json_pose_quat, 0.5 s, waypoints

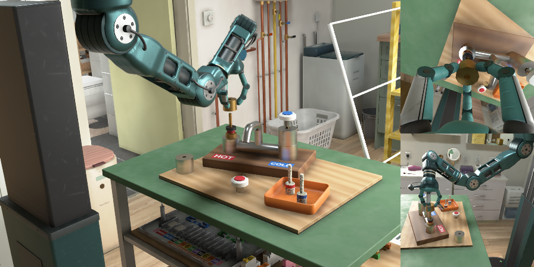R 589 147 209, 0 0 -100, -3 -100 0, 39, tips 0 -27 152, 24 14 152, -25 14 152. Base. Camera -512 -925 631, 63 70 -32, 73 -68 -6
{"arm": {"position": [0.589, 0.147, 0.209], "rotation": [0.001, -1.000, 0.015, 0.001], "gripper": 0.039, "thumb": [0.000, -0.027, 0.152], "index": [0.024, 0.014, 0.152], "middle": [-0.025, 0.014, 0.152]}, "base": [0.000, 0.000, 0.000]}

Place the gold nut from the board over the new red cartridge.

{"arm": {"position": [0.589, 0.148, 0.172], "gripper": 0.024, "thumb": [0.000, -0.015, 0.147], "index": [0.007, 0.004, 0.145], "middle": [-0.010, 0.006, 0.145]}}
